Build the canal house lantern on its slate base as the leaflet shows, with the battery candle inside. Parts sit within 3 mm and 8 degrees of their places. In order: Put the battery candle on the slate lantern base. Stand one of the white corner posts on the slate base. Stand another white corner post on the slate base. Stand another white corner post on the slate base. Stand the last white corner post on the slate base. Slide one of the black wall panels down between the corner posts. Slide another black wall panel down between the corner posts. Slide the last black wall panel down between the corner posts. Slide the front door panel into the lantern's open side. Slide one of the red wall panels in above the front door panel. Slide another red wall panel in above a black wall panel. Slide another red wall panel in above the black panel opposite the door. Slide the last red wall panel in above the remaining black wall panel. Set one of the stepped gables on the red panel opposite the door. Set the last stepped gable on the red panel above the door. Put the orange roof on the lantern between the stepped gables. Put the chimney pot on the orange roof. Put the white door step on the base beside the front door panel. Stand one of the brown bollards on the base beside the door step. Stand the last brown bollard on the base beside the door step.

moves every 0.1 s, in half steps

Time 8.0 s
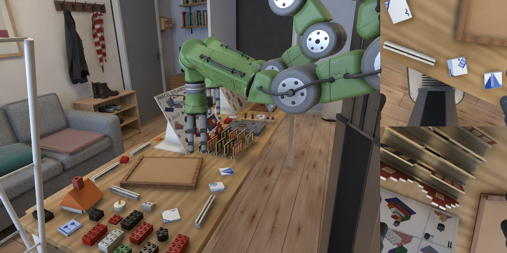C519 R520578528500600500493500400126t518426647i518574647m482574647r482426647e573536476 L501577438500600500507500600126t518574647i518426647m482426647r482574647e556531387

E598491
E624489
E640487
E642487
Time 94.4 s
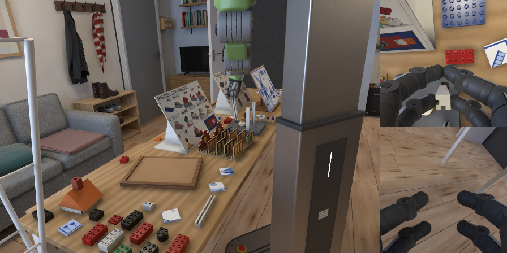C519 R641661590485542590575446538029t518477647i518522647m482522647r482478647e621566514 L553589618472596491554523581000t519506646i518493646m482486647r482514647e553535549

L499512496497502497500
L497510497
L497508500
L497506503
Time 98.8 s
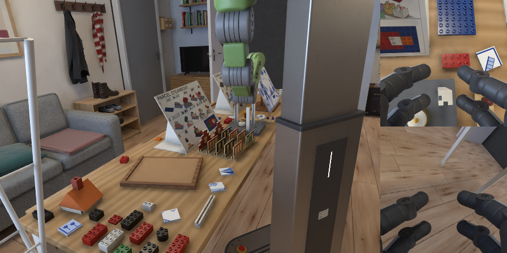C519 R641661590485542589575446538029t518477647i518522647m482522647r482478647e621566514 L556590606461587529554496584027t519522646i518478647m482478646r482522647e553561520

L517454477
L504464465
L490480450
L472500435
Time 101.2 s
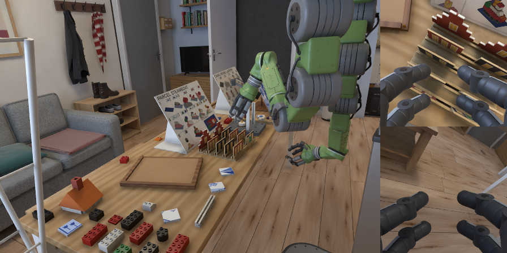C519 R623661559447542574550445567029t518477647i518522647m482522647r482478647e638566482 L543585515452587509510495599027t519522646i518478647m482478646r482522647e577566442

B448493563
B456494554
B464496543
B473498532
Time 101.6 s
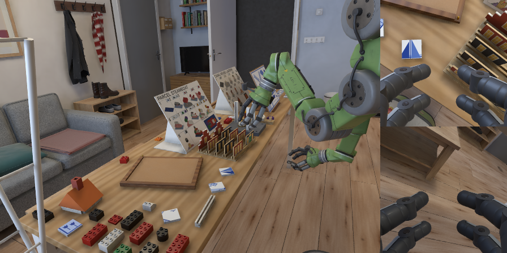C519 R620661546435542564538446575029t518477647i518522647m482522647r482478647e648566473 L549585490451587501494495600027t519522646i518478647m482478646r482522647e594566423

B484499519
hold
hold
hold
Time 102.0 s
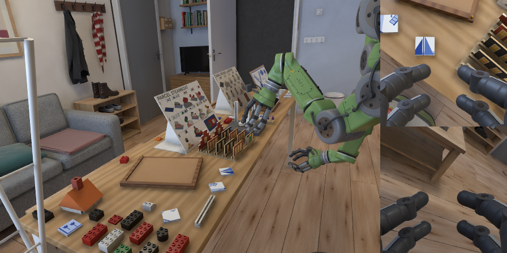C519 R620661544433542562536446576029t518477647i518522647m482522647r482478647e650566471 L551585485451587499490495599027t519522646i518478647m482478646r482522647e598566420

hold
hold
hold
L505504489502496498500
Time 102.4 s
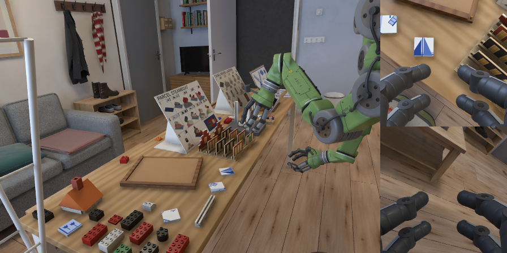C519 R619661544433542562536446576029t518477647i518522647m482522647r482478647e650566471 L550585486451587499490495599027t519522646i518478647m482478646r482522647e598566420

L500512482503492496500
L485514459507484493500
L470512433511478489500
L452510405512472486500
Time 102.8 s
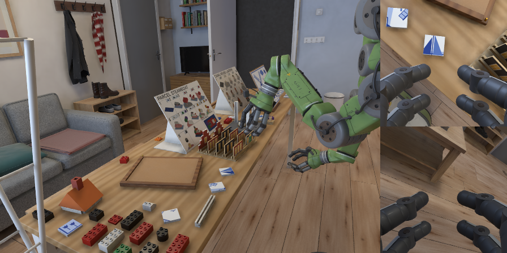C519 R619661544433542561536446576029t518477647i518522647m482522647r482478647e650566471 L547588477456590499479491597027t519522646i518478647m482478646r482522647e597567414

L438506389512466484500
L431504381512462482500
L429506382512460482500
L428510384510460485500
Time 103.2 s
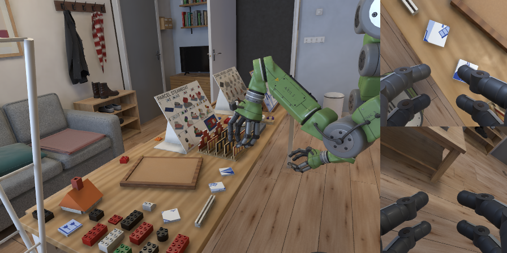C519 R619661544433542562536446576029t518477647i518522647m482522647r482478647e650566471 L533590453469595498453487587027t519522646i518478647m482478646r482522647e596567403

L428514386506460485500
L426520386504460483500
L426524386504460485500
L424530388505462487500
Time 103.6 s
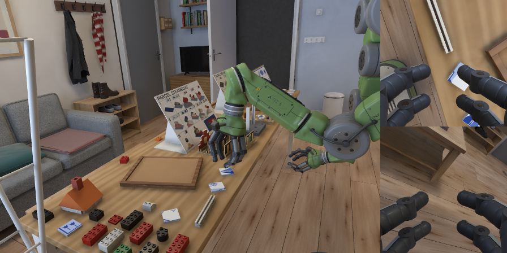C519 R619661544433542562536446576029t518477647i518522647m482522647r482478647e650566471 L518594428482598496428490568027t519522646i518478647m482478646r482522647e591566399

L425538392503464488500
L427548396501468488500
L430552404499470490500
L440552419497476492500
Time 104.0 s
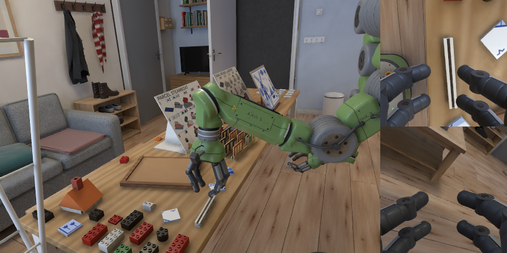C519 R619661544433542562536446576029t518477647i518522647m482522647r482478647e650566471 L502605406494600495412497548027t519522646i518478647m482478646r482522647e579565397

L454548439497482494500
L474540465
L488528485498496502500
L498514496
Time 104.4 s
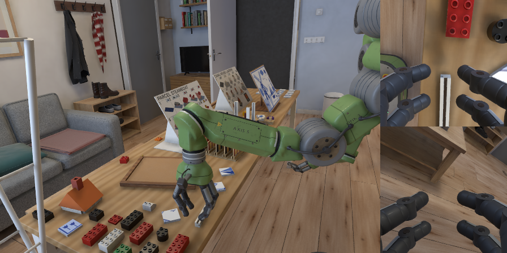C519 R619661544433542562536445576029t518477647i518522647m482522647r482478647e650566471 L496614397497600494408500540027t519522646i518478647m482478646r482522647e573566395

hold
hold
hold
hold
L502500502
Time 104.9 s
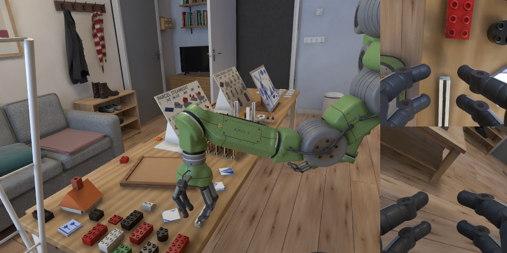C519 R619661544433542562536445576029t518477647i518522647m482522647r482478647e650566471 L495614397497600494408499540027t519522646i518478647m482478646r482522647e573566395

L502500504
Le494506501
hold
hold
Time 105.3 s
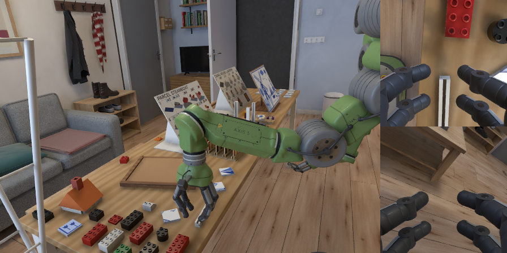C519 R619661544433542562536446576029t518477647i518522647m482522647r482478647e650566471 L496614397497600494408499540027t519522646i518478647m482478646r482522647e573567395

L500508500
L500520502
L500530502
L498532504
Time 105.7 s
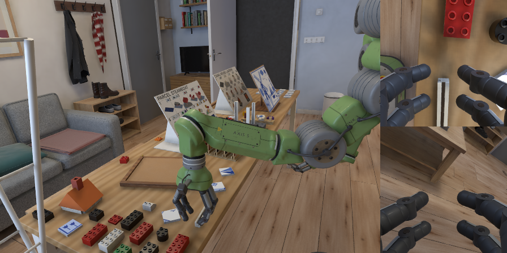C519 R619661544433542562536446576029t518477647i518522647m482522647r482478647e650566471 L495618398497600494408500540027t519522646i518478647m482478646r482522647e573567395

L500530502
L500526500
L502522500
L502516500
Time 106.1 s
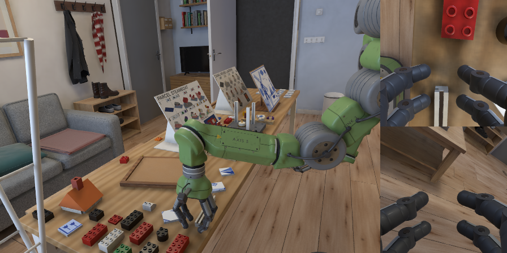C519 R619661544433542562536445576029t518477647i518522647m482522647r482478647e650566471 L495625398497600494408500540027t519522646i518478647m482478646r482522647e573569395

hold
L502500500
hold
Lt500495500i500506500m500504500r500495500
hold
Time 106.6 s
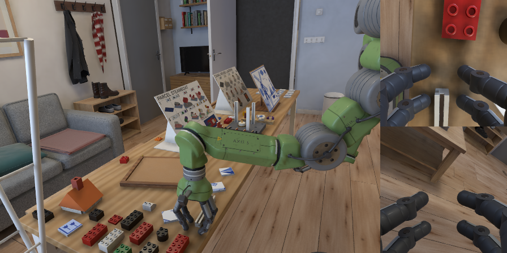C519 R619661544433542562536446576029t518477647i518522647m482522647r482478647e650566471 L495626398497600494408499540026t519521646i518479647m482478646r482522647e574569395

Li500506500m500504500r500495500
Lt500495500i500506500m500504500r500495500
Li500506500m500504500r500495500
Lt500495500i500506500m500504500r500495500
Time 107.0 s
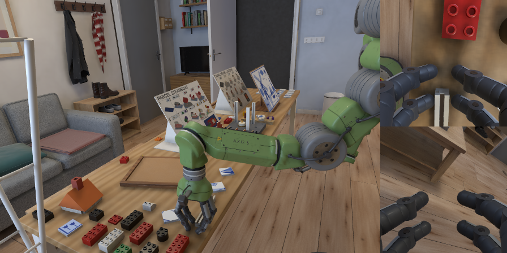C519 R619661544433542562536445576029t518477647i518522647m482522647r482478647e650566471 L495626398497600494408499540011t519514646i518487647m482483646r482516647e574569395

Lt500495500i500506499m500504500r500495500
Lt500495500i500506500m500500501r500499500
Lt500495500i500506500m500499500
Lt500495500
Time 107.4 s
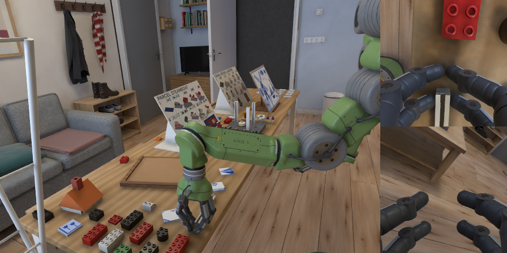C519 R619661544433542562536446576029t518477647i518522647m482522647r482478647e650566471 L495626398496600494408499540000t519509646i518493647m482484647r482514647e574569395

Lt500497500i500501499m500502499r500498499
Lt500500499i500502498m500504499r500496499
hold
Li500503499
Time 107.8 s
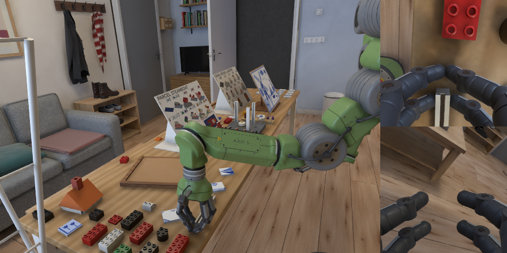C519 R619661544433542562536446576029t518477647i518522647m482522647r482478647e650566471 L495626398497600494408499540000t519508646i518494646m482485647r482514647e574569395

hold
hold
L504490500506500497500
L506476499513500492500
L507454505527500489500
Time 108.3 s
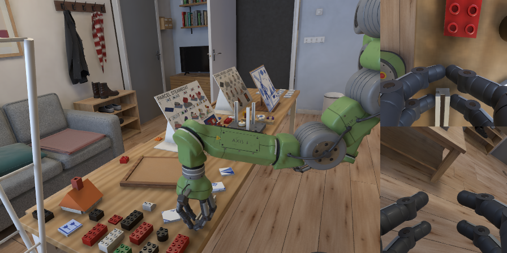C519 R619661544433542562536446576029t518477647i518522647m482522647r482478647e650566471 L496622398500600501408500540000t519509646i518494647m482485647r482514647e573568394

L508438513536500484500
L511432523540500481500
L514438531540500483500
L513454527531502486500
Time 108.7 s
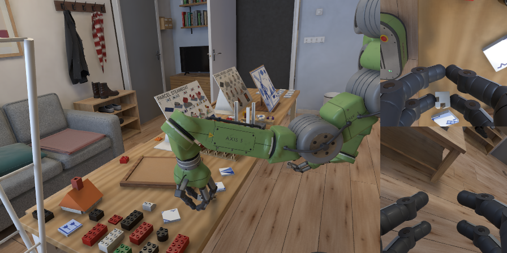C519 R619661544433542562536445576029t518477647i518522647m482522647r482478647e650566471 L498609404512595528408499540000t519509646i518494647m482485647r482514647e567561391

L510470519521502491500
L507486511
L504496503504500498500
hold
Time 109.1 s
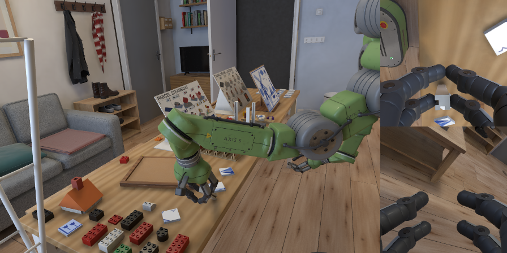C519 R619661544433542562536445576029t518477647i518522647m482522647r482478647e650566471 L499607406515593534409500541000t519509646i518494647m482485647r482514647e566559390

hold
hold
L505490509493500505500t500493497i500510495m500511496r500489495
L510480519483498508500t500485493i500521488m500523490r500477489
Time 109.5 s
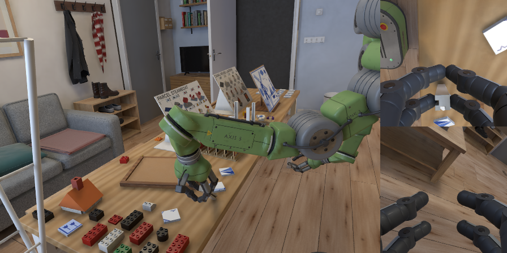C519 R619661544433542562536445576029t518477647i518522647m482522647r482478647e650566471 L499606407513594531409499540000t519508646i518496646m482485646r482513646e567559390

L515472528471498512500t500483491i500524485m500527487r500474486
L518466532467500514500t500491496i500514493m500516493r500484493
L513458525475502511500t500499499i500503498m500506498r500494498
L508452515487500506500t500500499i500502499m500505499r500495499e508468513
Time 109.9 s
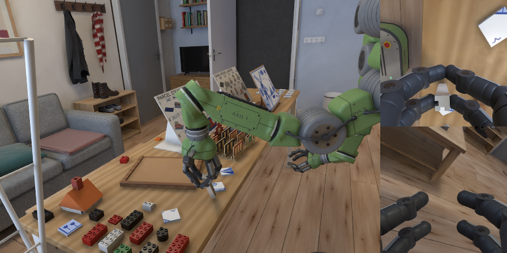C519 R619661544433542562536446576029t518477647i518522647m482522647r482478647e650566471 L502598412504599512409499540000t519508646i518495646m482485647r482513646e572559396

L506440513494500503500t500500499i500502499
L510428519496502502500
Re497506488 L522434536493504507500m500506498r500494498
L535442558487504512500
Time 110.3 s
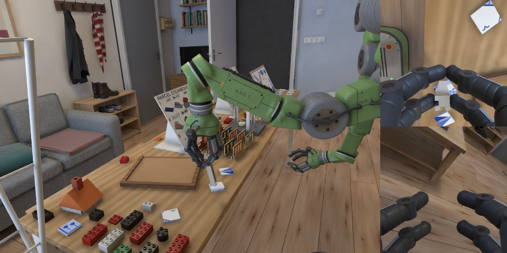C519 R619661544433542562536445576029t518477647i518522647m482522647r482478647e650566472 L505584418500600506409497542000t519509645i518495646m482485647r482513647e574550398

L558456578484504520500
L579466587483506528500
L597472583488506532500
L603470572496506533500
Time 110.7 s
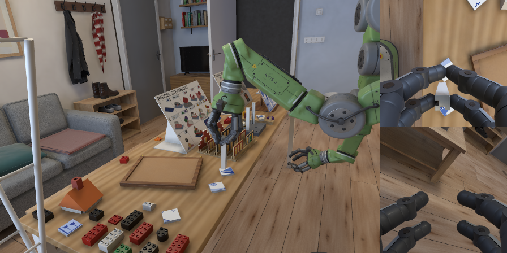C519 R619661544433542562536446576029t518477647i518522647m482522647r482478647e650566471 L522577436478598496413482546000t519509645i518495646m482485647r482513647e589552402

L596470559501504526500t500498500i500503499
L580470547502502518500
L556476534
L533484520502500502500
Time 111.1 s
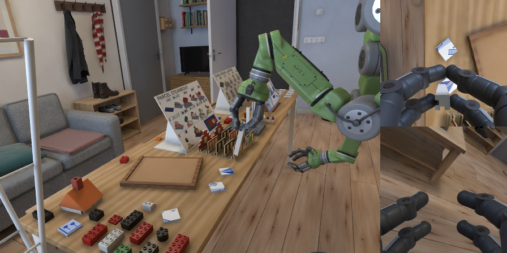C519 R619661544433542562536446576029t518477647i518522647m482522647r482478647e650566471 L536571445466594498416471547000t519508646i518495646m482485647r482513647e600553398

L513494510t500498499
hold
hold
hold
hold
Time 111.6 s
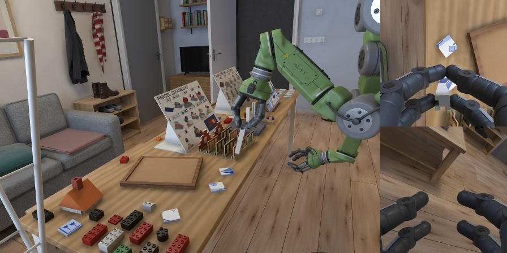C519 R619661544433542562536446576029t518477647i518522647m482522647r482478647e650566471 L537570446467594498416471547000t519508646i518495646m482485647r482513647e600553398

hold
hold
Lt500497500i500504499
hold
Lt500497499i500504498
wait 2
B501498500
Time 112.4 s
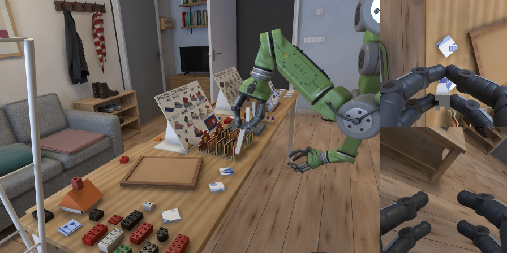C519 R619661544433542562536446576029t518477647i518522647m482522647r482478647e650566471 L537570446467594498416471547000t519508646i518495646m482485647r482513647e600553398

Lt500498499 B502492500
B502484500
B503475500
L505498505 B504466500
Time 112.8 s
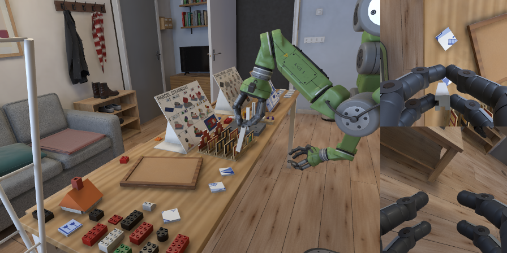C519 R622660551433542562536445576029t518477647i518522647m482522647r482478647e652567477 L540570453467594499416471547000t519508646i518495646m482485647r482513647e602553404

L505498505 B505458500
B506452500
B507447500
B508443501
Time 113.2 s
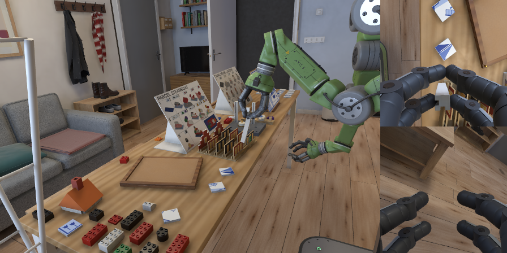C519 R630661572433542562536445576029t518477647i518522647m482522647r482478647e660566496 L548570473467594498416471547000t519508646i518495646m482485647r482513647e610553423

B508439501
B508437500
Lt500498499 B508435500
B508435500
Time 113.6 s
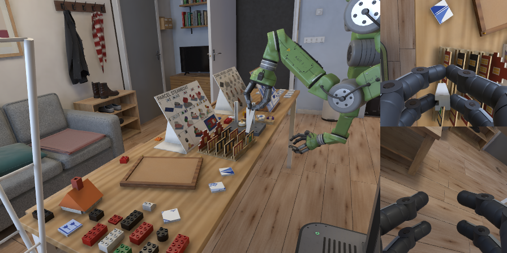C519 R640661597433542561536446576029t518477647i518522647m482522647r482478647e669566522 L558570499467594498416471547000t519508646i518495646m482485647r482513647e620553448

Li500503499 B508436500
B508439500
B508443500
B507448500
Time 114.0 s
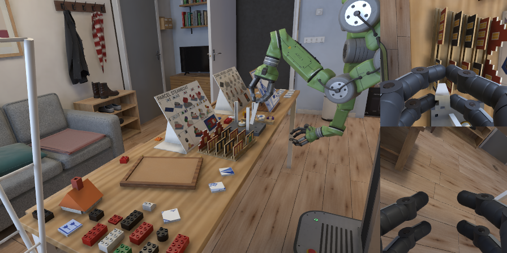C519 R650661622433542561536446576029t518477647i518522647m482522647r482478647e679566547 L568570524467594498416471547000t519508646i518495646m482485647r482513647e630553473

B506453501
B505459501
B504466500
Li500504498 B503475500
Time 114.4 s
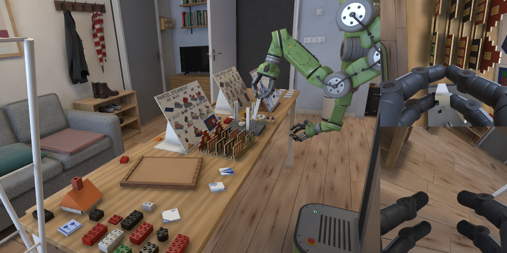C519 R656661638433542561536446576029t518477647i518522647m482522647r482478647e686566564 L574570540467594498416472547000t519508646i518495646m482485647r482513647e636553490

B502484500
B501492500
hold
hold
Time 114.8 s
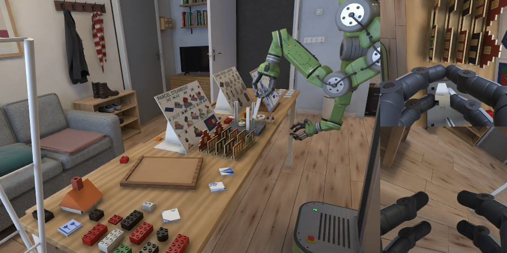C519 R657661640433542561535446576029t518477647i518522647m482522647r482478647e687566568 L575570542467594498416472547000t519508646i518495646m482485647r482513647e638553494

hold
hold
hold
hold
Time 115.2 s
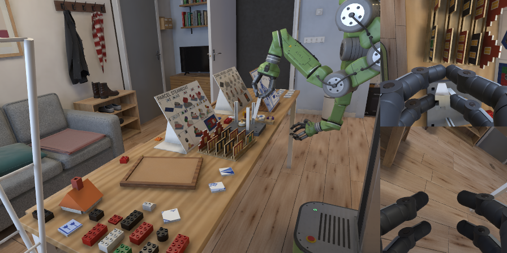C519 R657661640433542561536446576029t518477647i518522647m482522647r482478647e687566568 L575570542467594498416471547000t519508646i518495646m482485647r482513647e638553494

hold
L487496491
L468494486e491492505
Re500498502 L444490482e481480510
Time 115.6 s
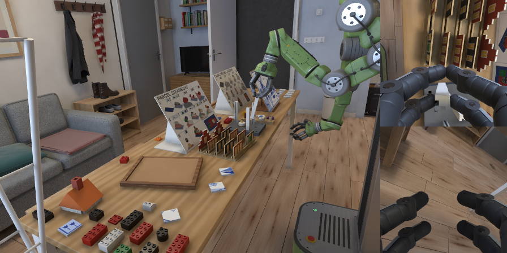C519 R657661640433542561535446576029t518477647i518522647m482522647r482478647e688566568 L570570540467594498416472547000t519508646i518495646m482485647r482513647e637552495

L423484481
L402478485
L387474495
L393476514
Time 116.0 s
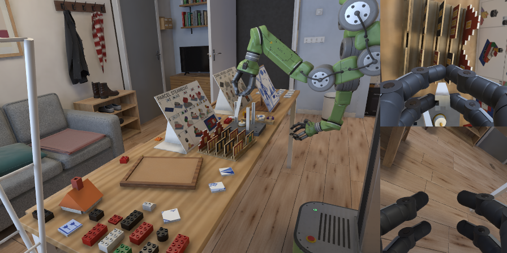C519 R657661640433542561535446576029t518477647i518522647m482522647r482478647e688566568 L548565538468595498416472547000t519508646i518495646m482485647r482513647e625548501

L409484531
L435496548
L461508561
L490526574
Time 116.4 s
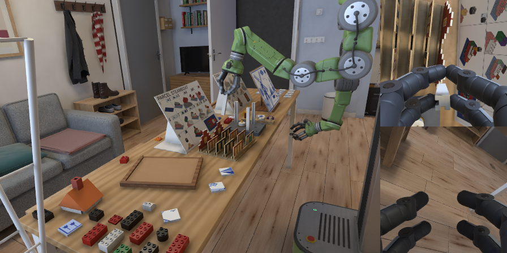C519 R657661640433542561535446576029t518477647i518522647m482522647r482478647e688566568 L536566549468595497416472547000t519508646i518495646m482485647r482513647e611544510

L512544583500502502500
L534562585
L547570579
L552566562
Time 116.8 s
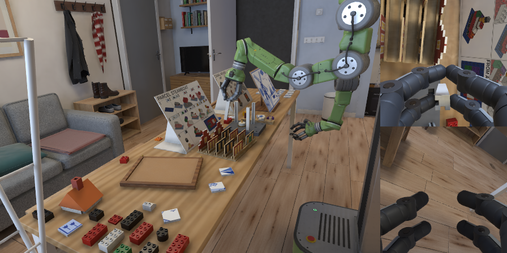C519 R657661640433542561535446576029t518477647i518522647m482522647r482478647e688566568 L541578565467594497416472547000t519508646i518495646m482485647r482513647e613548517

L544554545
L527542523
L513530509
L504514502
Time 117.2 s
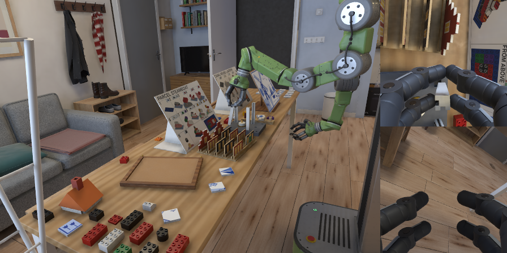C519 R657661640433542561535446576029t518477647i518522647m482522647r482478647e688566568 L548588571467594497416472547000t519508646i518495646m482485647r482513647e617551518

hold
L500498498
hold
hold
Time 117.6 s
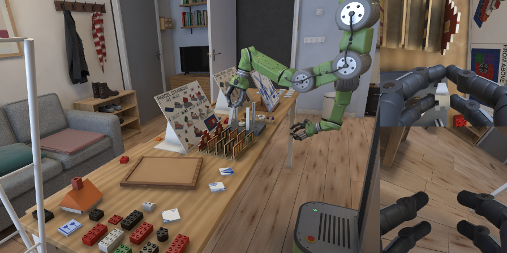C519 R657661640433542561535446576029t518477647i518522647m482522647r482478647e688566568 L547588571467594498417472547000t519508646i518495646m482485647r482513647e617552518

L502498498
hold
L504498496
hold
